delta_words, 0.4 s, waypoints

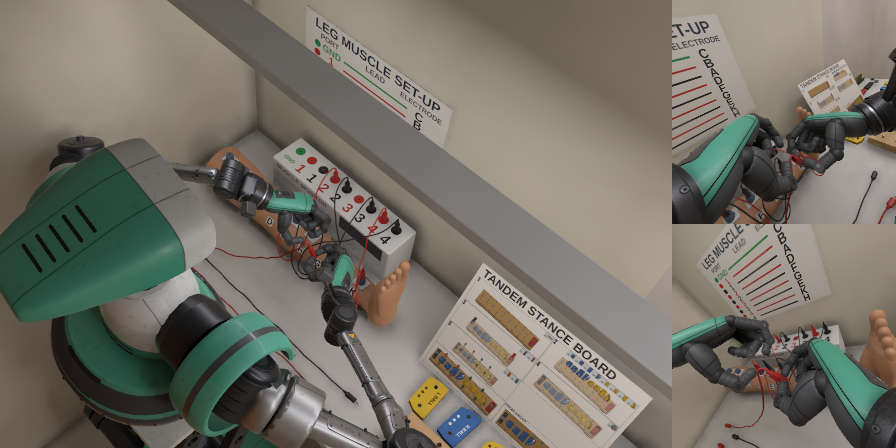R 25 1350 883, -64 42 64, 71 1 70, 1, tips 17 34 106, 20 55 109, 6 45 62, -10 43 56, -22 42 51. L 19 1316 897, 35 87 -34, -92 25 -30, 12, tips 17 -27 107, 17 -66 107, 7 -43 74, -10 -40 66, -21 -39 59. Base. Camera 2420, 5 81 58, 100 -6 0

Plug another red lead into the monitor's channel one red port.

R right 0 tipaway 0 close 1t502508496i501491494m500500500r500500500l500500500 L right 1 down 5 near 5 tipaway 2 ccw 2 tipleft 1 close 1t500499500i500500500m500499500r500500500l500500500 B500500500
